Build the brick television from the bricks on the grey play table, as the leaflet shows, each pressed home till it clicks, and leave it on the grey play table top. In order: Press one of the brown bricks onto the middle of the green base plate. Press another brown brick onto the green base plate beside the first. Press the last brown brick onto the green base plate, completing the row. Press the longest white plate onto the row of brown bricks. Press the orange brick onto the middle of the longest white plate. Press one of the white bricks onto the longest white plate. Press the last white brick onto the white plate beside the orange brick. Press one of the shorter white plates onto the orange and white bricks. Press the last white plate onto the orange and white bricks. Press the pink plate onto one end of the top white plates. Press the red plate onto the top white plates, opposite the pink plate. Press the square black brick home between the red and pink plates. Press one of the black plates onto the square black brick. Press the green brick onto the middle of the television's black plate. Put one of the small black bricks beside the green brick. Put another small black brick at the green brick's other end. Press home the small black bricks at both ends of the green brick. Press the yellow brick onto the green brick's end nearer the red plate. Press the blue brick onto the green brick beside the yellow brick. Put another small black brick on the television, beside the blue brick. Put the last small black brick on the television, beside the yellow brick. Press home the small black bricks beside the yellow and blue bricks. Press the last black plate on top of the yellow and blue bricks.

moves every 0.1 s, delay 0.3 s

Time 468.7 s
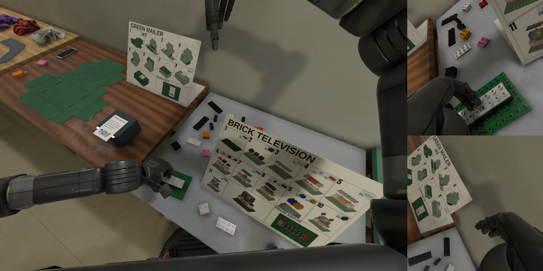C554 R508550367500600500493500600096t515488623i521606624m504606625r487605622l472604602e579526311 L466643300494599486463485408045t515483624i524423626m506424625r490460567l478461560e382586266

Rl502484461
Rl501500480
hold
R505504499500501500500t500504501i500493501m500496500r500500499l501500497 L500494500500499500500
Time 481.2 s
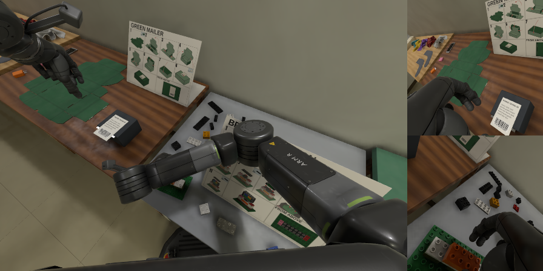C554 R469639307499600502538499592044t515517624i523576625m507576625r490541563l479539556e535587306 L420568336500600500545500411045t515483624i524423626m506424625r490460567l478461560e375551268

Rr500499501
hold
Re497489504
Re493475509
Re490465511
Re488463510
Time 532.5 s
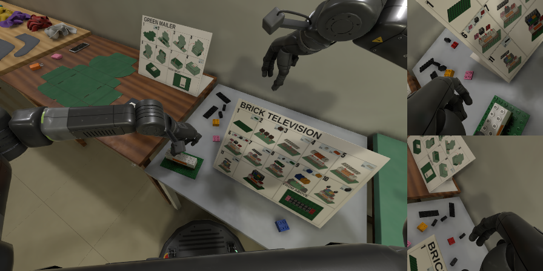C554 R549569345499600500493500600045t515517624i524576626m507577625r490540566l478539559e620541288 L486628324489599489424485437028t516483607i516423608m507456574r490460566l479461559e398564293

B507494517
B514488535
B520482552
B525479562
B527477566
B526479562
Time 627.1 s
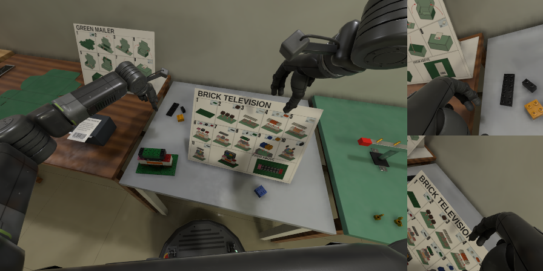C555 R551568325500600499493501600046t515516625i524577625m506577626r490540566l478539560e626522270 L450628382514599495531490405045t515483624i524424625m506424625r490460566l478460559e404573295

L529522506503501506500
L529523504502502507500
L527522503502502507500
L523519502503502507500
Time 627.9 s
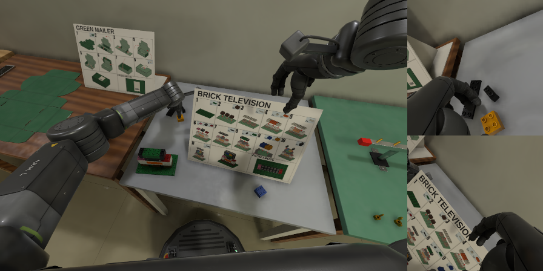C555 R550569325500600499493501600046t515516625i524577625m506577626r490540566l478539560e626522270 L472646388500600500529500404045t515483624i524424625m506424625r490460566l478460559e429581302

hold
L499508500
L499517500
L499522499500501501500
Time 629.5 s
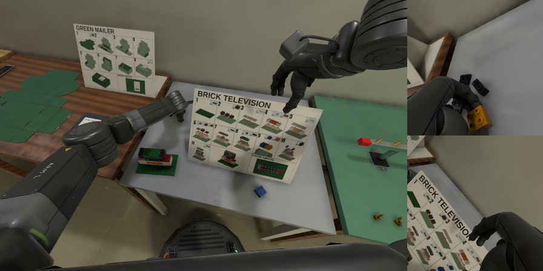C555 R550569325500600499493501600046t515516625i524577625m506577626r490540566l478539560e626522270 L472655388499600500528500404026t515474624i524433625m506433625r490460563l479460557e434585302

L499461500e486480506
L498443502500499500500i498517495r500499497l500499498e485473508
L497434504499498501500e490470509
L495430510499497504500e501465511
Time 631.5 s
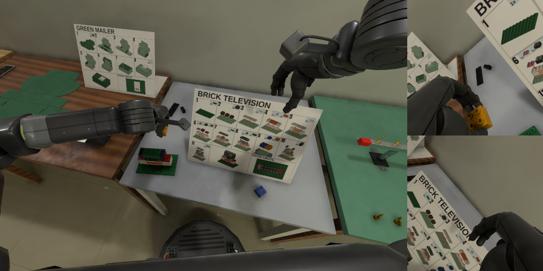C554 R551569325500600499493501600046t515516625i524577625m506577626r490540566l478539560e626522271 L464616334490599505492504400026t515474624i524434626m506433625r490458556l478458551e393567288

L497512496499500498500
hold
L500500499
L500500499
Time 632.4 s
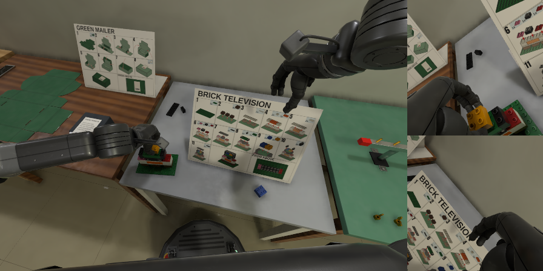C554 R551568325500600499493501600046t515516625i524577625m506577626r490540566l478539560e626522271 L458625325500600500493500400026t515474624i524434626m506433625r490458556l478458551e381571274

L499503499
L499502500
L499502500
hold
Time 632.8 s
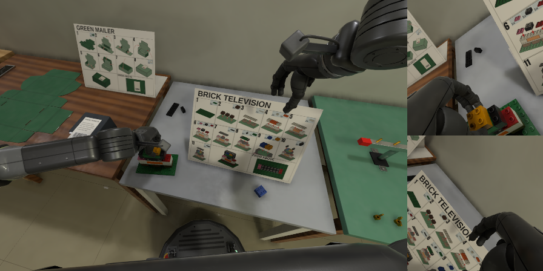C554 R551569325500600499493501600046t515516625i524577625m506577626r490540566l478539560e626522271 L458628325501600500495500400026t515474624i524434626m506433625r490458556l478458551e381572274

L499502500500499500500
hold
hold
hold
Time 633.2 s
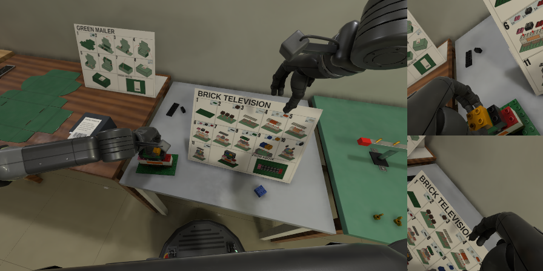C554 R551568325500600500493500600046t515516625i524577625m506577626r490540566l478539560e626522271 L458628325501600501495501400026t515474624i524434625m506433625r490458556l478458551e381573274

L499500500
L500498500
hold
L500498500
L499499500
L499500500
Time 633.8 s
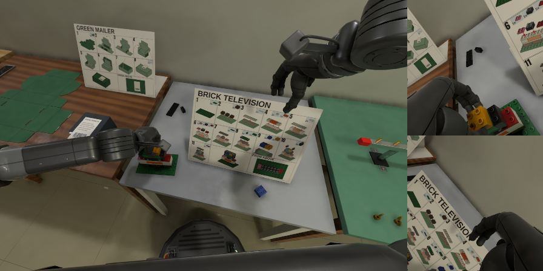C554 R551569325500600499493501600046t515516625i524577625m506577626r490540566l478539560e626522271 L458628325501600501496501400026t515474624i524434626m506433625r490458556l478458551e381573274

L499502500
L500503500
hold
hold
L499504499
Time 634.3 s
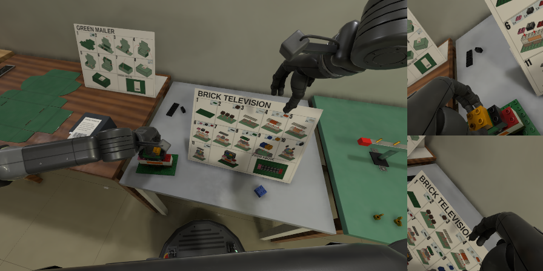C554 R551568325500600500493500600046t515516625i524577625m506577626r490540566l478539560e626522271 L458628325501600501496501400026t515474624i524434626m506433625r490458556l478458551e381573274

L498507499t505469489i497517494m500514495r500499500
L498510499499500501500
L498512499
L498510499
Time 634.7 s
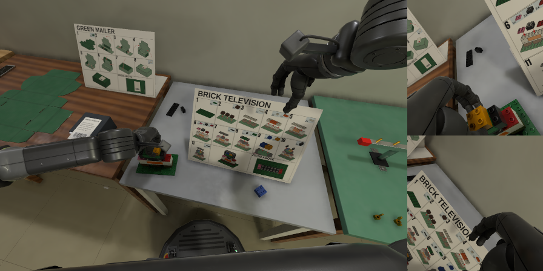C554 R551568325500600500493500600046t515516625i524577625m506577626r490540566l478539560e626522271 L458629325501600501496501400026t515474624i524434625m506433625r490458556l478458551e381573274

Lt503469489i498516495
hold
hold
L499505499t502484496i499508498m499507498
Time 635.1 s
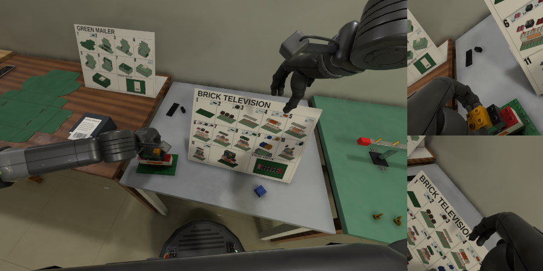C554 R550569325500600500493500600046t515516625i524577625m506577626r490540566l478539560e626522271 L458630326500600501496501400026t515474624i523434625m507433625r490457556l478458551e381574274

L500501499500500500500t501500500i499500500m500501500
L500500499t500501500i500499500m500499500
L500500499500500500500t500501500i500499500m500499500
Lt500501500i500498500m500498500
L500497499t500502500i500498500m500498500
L500483500t500508500i500492500m500491500r500502503l500501503e499489503
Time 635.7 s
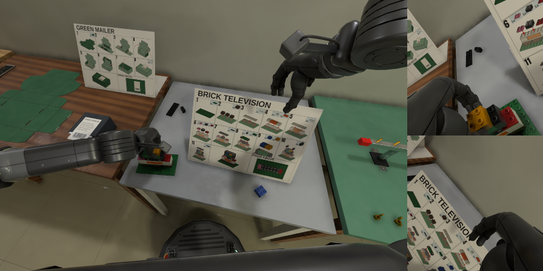C554 R551569325500600499493501600046t515516625i524577625m506577626r490540566l478539560e626522271 L458629325500600501496501400030t515476624i523432626m507432625r490457556l478458551e382574273

L503468499500502500500t500506500m500493500r500503504
L521468494500508500500m499496500r500502507l501502506
L541481487500515500500i500499500
L555497483500519500500r500500504l500500503
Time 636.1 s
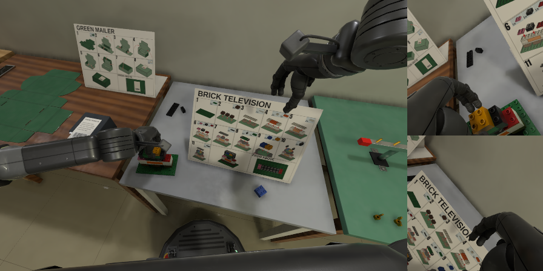C554 R551568325500600500493500600046t515516625i524577625m506577626r490540566l478539560e626522271 L458626325500600501495501400041t515481624i523426626m507425625r490458558l478459552e382573274

L561509482499519500500r500500502l500500502e537513534
L561516482499518500500r500500502l500500502e541516532
L561517482500517500500e545517530
L560517481500517500500e547518525
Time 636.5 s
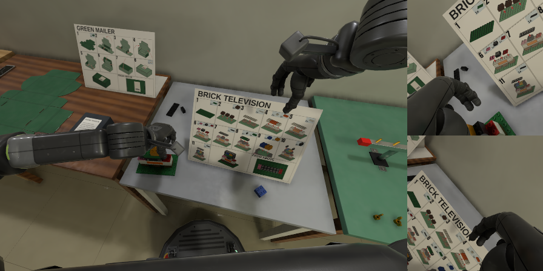C554 R551569325500600500493500600046t515516625i524577625m506577626r490540566l478539560e626522271 L475620320500600501475501403045t515483624i523424626m506424625r490460564l478460558e388571282

L561517481500517500500e550517522
L560516481500516499500e551516518
L560515481500515499500e552514515
L560515481500516500500e553513512
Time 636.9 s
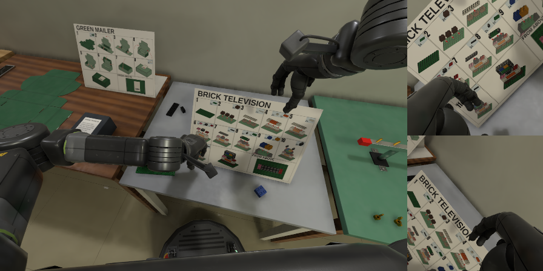C554 R550569325500600499493501600046t515516625i524577625m506577626r490540566l478539560e626522271 L499627313499600500453500412045t515483624i523424626m506424625r490460566l478461559e406578294

L560515481500516500500e554511508
L560516481500517499500e553510505
L559515482500517499500e553508501
L554516483500515499500e547514494
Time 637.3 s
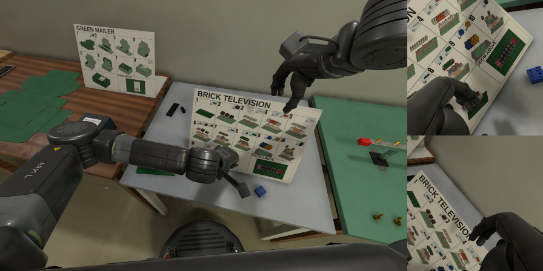C554 R550569325500600499493501600046t515516625i524577625m506577626r490540566l478539560e626522271 L524634305499600500434499425045t515483624i523424626m506424625r490460566l478461559e427583301

L547517485500513499500e539526484
L534519489500510499500e528532480
L522518493500507500500e517528481
L510512497500504500500e508517488
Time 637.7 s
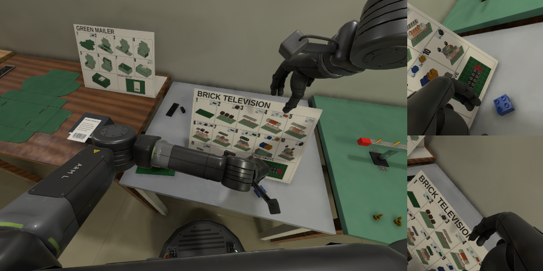C554 R550569325500600500493500600046t515516625i524577625m506577626r490540566l478539560e625522271 L547641298499600500419499441045t515483624i523424626m506424625r490460566l478461559e447587302

hold
L499500500
hold
hold
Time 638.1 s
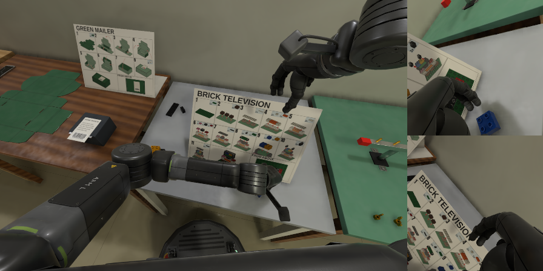C554 R550569325500600499493501600046t515516625i524577625m506577626r490540566l478539560e625522271 L556647296499600499414499449045t515483624i523424626m506424625r490460566l478461559e456598295

hold
hold
L498499500
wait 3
L499508499501500499500e499510493
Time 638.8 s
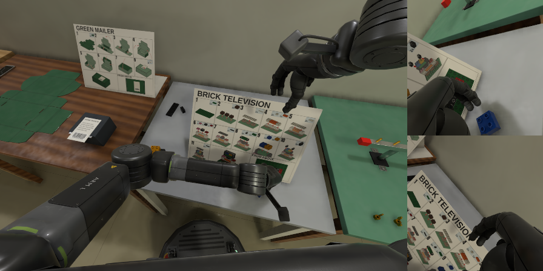C554 R550569325500600499493500600046t515516625i524577625m506577626r490540566l478539560e625522271 L555647296499600499414499448045t515483624i523424626m506424625r490460566l478461559e456598294

L499516499e498520485
L499520499e498524480
L499517500500500499500t500497500i500503500m500503500e499521481
L499510500t500492500i500509500m500508500e500513488
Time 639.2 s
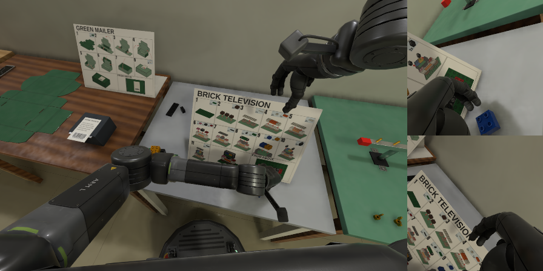C554 R550569325500600499493501600046t515516625i524577625m506577626r490540566l478539560e625522271 L555649296500600500414500448045t515483624i523424626m506424625r490460566l478461559e455599294

L499504500t500488500i500512500m500512500e500505495
Lt500489500i500512500m500512500e501501499
Lt500497500i500501500m500502500
Lt501489497i499505498m500504498r500500499l501500499
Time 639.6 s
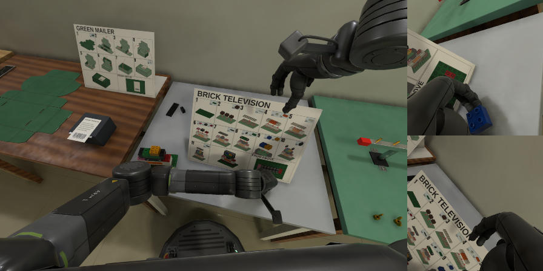C554 R550569325500600499493501600046t515516625i524577625m506577626r490540566l478539560e625522271 L555655296500600500414500449034t515478624i523430626m506429625r490460566l478461559e454607287

Lt503477492i499511496m500509495r500500497l501500497
Lt504469488i498516494m499514493
Lt503470489m499514494r500500497l500500497
Lt503469489i498517494m499515494r500500497
L499496500i498517495r500500497l500499498
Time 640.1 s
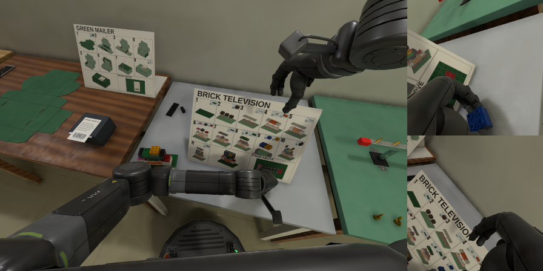C554 R550569325500600499493501600046t515516625i524577625m506577626r490540566l478539560e625522271 L555655296501600500414501449027t515475624i524434626m506433625r490460565l479461558e455608287

L499480500r500500497l501499498
L496463501500499500500
L480454505500493500500r500499497l500499498
L460455511500487500500
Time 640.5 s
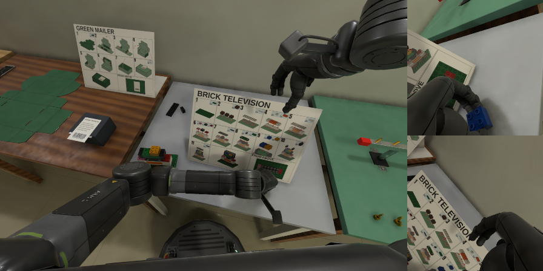C554 R550569325500600499493500600046t515516625i524577625m506577626r490540566l478539560e625522271 L555654296501600500414501448026t515474624i524434625m506434625r490460561l479460555e454608287

L444463515500483500500e460493508
L437472517500482500500r500499499l500499499e454493505
L433478519500482501500
L433481519499483501500
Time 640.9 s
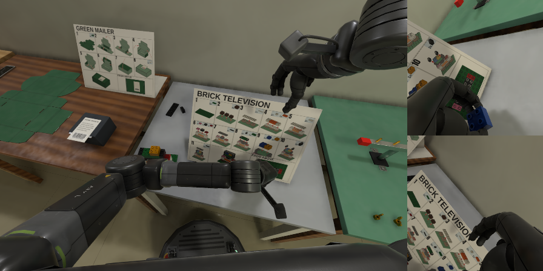C554 R550569325500600500493500600046t515516625i524577625m506577626r490540566l478539560e625522271 L548639298501600500419501441026t515475624i524434626m506434625r490459558l479459552e449604290

L433482519499484501500r499499499
L432483518500484500500
L432483518500484500500e446485486
L431484519500484501500
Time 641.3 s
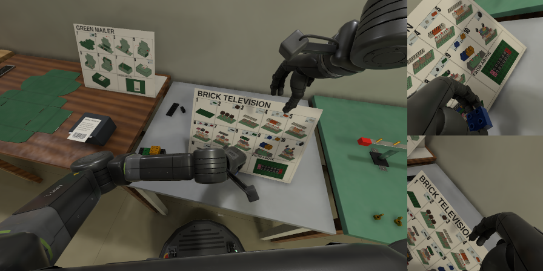C554 R550568325500600499493501600046t515516625i524577625m506577626r490540566l478539560e626522271 L523629305501600501436501423026t515475624i524434626m506434625r490458557l478458551e430602291

L432485519500484501500
L432486519499484501500
L432487518499484500500
L432488519500483500500e455476469
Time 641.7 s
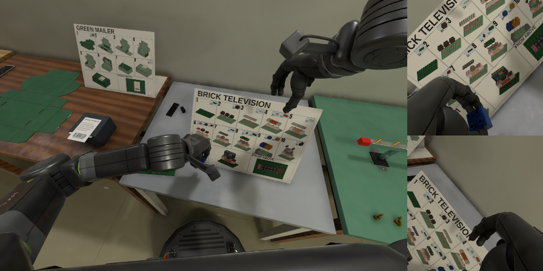C554 R550568325500600500493500600046t515516625i524577625m506577626r490540566l478539560e626522271 L496622313501600501454501411026t515475624i524434626m506434625r490458556l478458551e408597285

L436493517500483500500e460477468
L443498515500485500500e469481470
L457509511500489501500e479490475
L472515508500493501500
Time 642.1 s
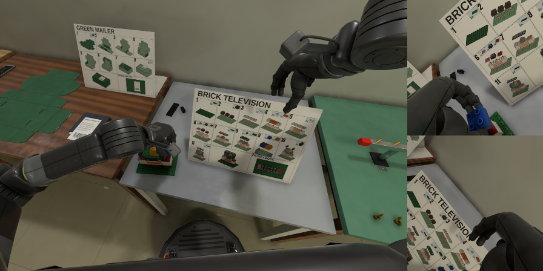C554 R551569325500600499493501600046t515516625i524577625m506577626r490540566l478539560e626522271 L469617320501600500475500403026t515475624i524434626m506434625r490458556l478458551e389589273

L487513504
L496505502
hold
hold
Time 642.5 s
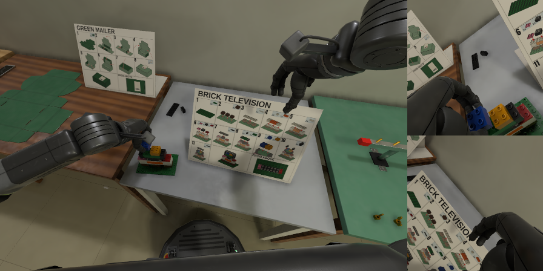C554 R551569325500600499493501600046t515516625i524577625m506577626r490540566l478539560e626522271 L451619325500600500492500400026t515475624i524434626m506434625r490458556l478458551e380584263

hold
hold
hold
L501499500
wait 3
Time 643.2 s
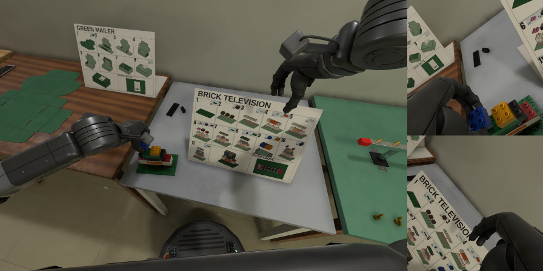C554 R551569325500600500493500600046t515516625i524577625m506577626r490540566l478539560e626522271 L450621326500600500492500400026t515475624i524434626m506434625r490458556l478458551e379584262

L499503500500498499500
L498507500500497498500
L499512500500498498500
L500514500
L501513499
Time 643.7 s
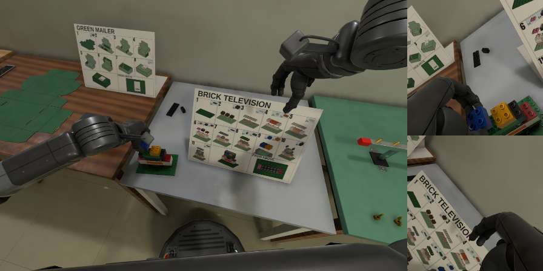C554 R551569325500600500493500600046t515516625i524577625m506577626r490540566l478539560e626522271 L450621326500600500493500400026t515475624i524434626m506434625r490458556l478458551e379584262

L501508499
L501504500
L501503500
L500502500
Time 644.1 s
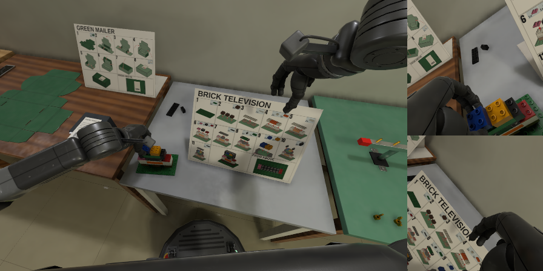C554 R551569325500600499493500600046t515516625i524577625m506577626r490540566l478539560e626522271 L450627326502600500495500400026t515475624i524434626m506434625r490458556l478458551e379586260

L500502500
hold
hold
L500505499
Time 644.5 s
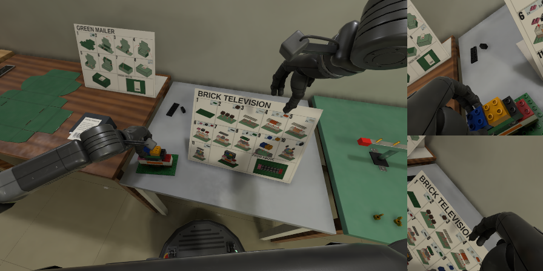C554 R551569325500600500493500600046t515516625i524577625m506577626r490540566l478539560e626522271 L450628326502600500495500400026t515475624i524434626m506434625r490458556l478458551e380587260

L500508499
L499510499m500514495
L499511499498500501500
hold
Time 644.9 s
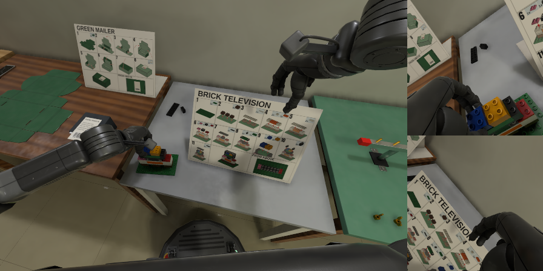C554 R551569325500600500493500600046t515516625i524577625m506577626r490540566l478539560e626522271 L450629326502600501495501400026t514475624i524434626m506434625r490458556l478458551e380587260

hold
L499509499499500500500
hold
hold
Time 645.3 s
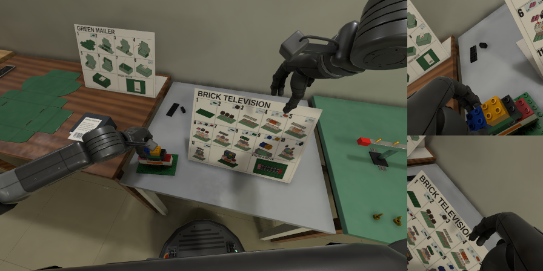C554 R550569325500600500493500600046t515516625i524577625m506577626r490540566l478539560e626522271 L450630326502600500495501400026t515475624i524434625m507434625r490458556l478458551e380588261

L500504499499500500500t503476493i498513496m499511496
L500500499500500500500t501492498i499504499m500504499
L500500500t500501500i500499500m500499500
Lt500501500
Lt500501500i500498500m500498500
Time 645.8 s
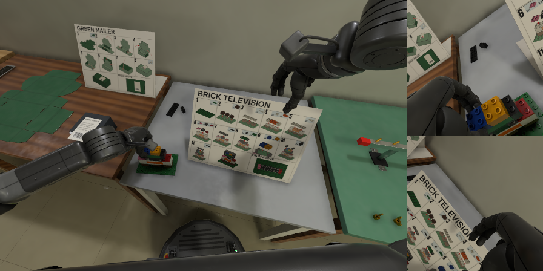C554 R550569325500600500493500600046t515516625i524577625m506577626r490540566l478539560e626522271 L450629326502600501495501400026t515475624i524434625m507434625r490458556l478458551e380588260

L500497499t500501500i500498500m500498500
L500486500t500505500i500494500m500494500r500501501l500501501
L500474500t500507500i500492500m500492500r500501504l500500503
L500470500t500505500m500494500l500501504
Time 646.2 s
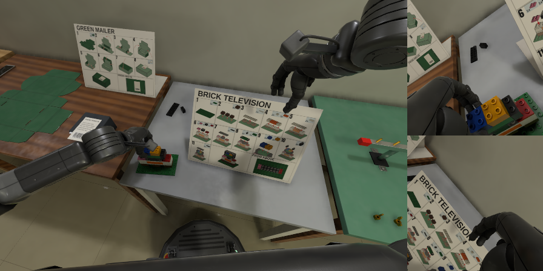C554 R551568325500600500493500600046t515516625i524577625m506577626r490540566l478539560e626522271 L450629326502600501495501400031t514477624i524432626m507431625r490458556l478458551e380588260

L500474499t501502500r500501507l501502506
L499484500l501502504
L500493500r500501504l501501503
Lt500499500r500500502
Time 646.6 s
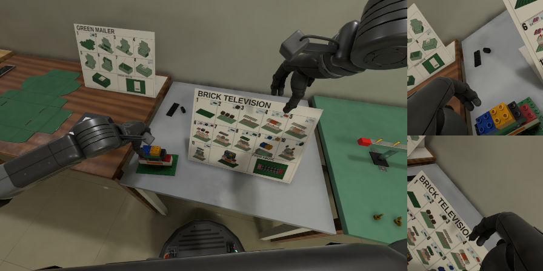C554 R551568325500600500493500600046t515516625i524577625m506577626r490540566l478539560e626522271 L450620326502600501495501400045t514483624i524424626m507424625r490459560l478459555e380585262

Ll500500501
hold
Lt500501500i500499500m500501500
Lt500507501i499491501m499509497
Lt500517501i496481501m498525480
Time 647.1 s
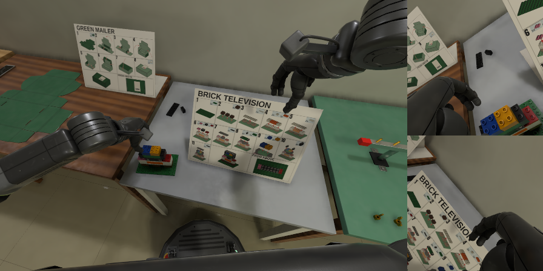C554 R551569325500600499493500600046t515516625i524577625m506577626r490540566l478539560e626522271 L450617326502600501495501400045t515483624i524423626m507423625r490460566l479461559e379584263

Lt500522500i494479499m499531460
Lt500521498i494483497m501519461
Lt500513497i495489497m501507476
Lt500506498m501501489
Lm500501494
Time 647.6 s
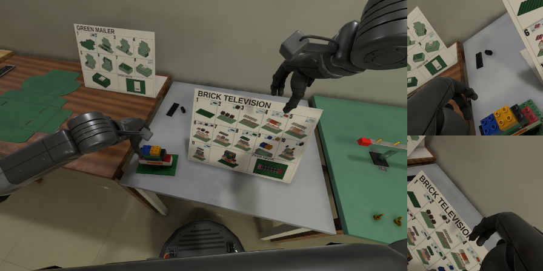C554 R551569325500600499493500600046t515516625i524577625m506577626r490540566l478539560e626522271 L450618326502600501495501400057t515499625i520405627m505450602r490460566l478461559e379584263

Lm500500496
hold
hold
hold
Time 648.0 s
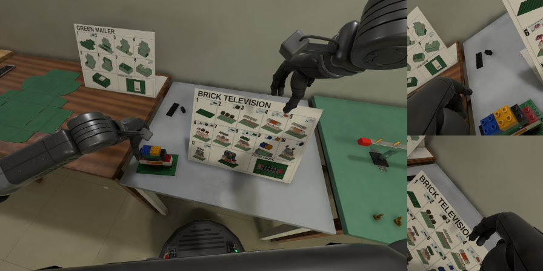C554 R551569325500600500493500600046t515516625i524577625m506577626r490540566l478539560e626522271 L450618326502600501495501400072t515512623i515394623m506457576r490460566l478461559e379584263

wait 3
L505491504500499500500t500491501i500503501e503496510
L510485508500499499500t500485502i500509502e508497516
L513494510t500485498i500511501
L511510508t500487491i500512499
L506513505t501487484i500512492
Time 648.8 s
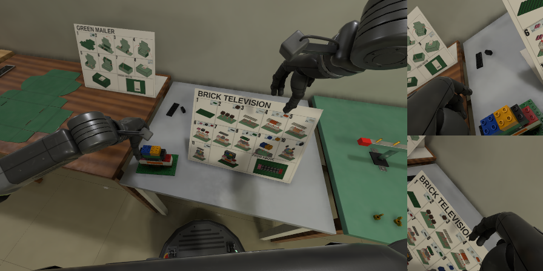C554 R551569325500600500493500600046t515516625i524577625m506577626r490540566l478539560e626522271 L451617326502600501495501400069t515509623i515395624m506457574r490460566l478461559e380583264

L502505502t501491486i501513485
Li501511485
Lt499497498i500502500
Lt500490497i500505502m500500498r500500498l501500499
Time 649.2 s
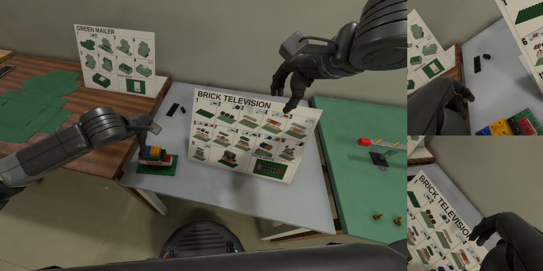C554 R551569325500600499493501600046t515516625i524577625m506577626r490540566l478539560e626522271 L455618329503600500496501400040t516489615i515412623m506457574r490460566l478461559e383586268

Lt500499500i500500499m500499500r500500501l501500500
Lt501496499i501507494m500500499r500500499l500500499
Lt500504500i499495499 B504498506
Li500499497m500500501r500500501l500500501 B513493521
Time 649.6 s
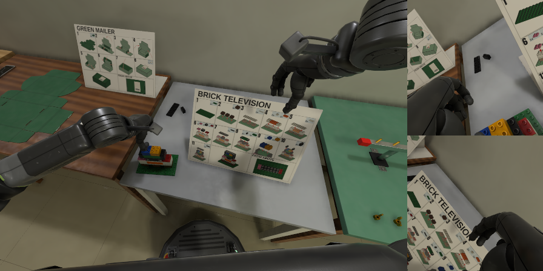C554 R551569325500600500493500600046t515516625i524577625m506577626r490540566l478539560e626522271 L455618330503600501496501400028t516481607i516422614m506457574r490460565l479461559e384586268

B525488539
Lr500500501 B535483554
B542481563
B545479568
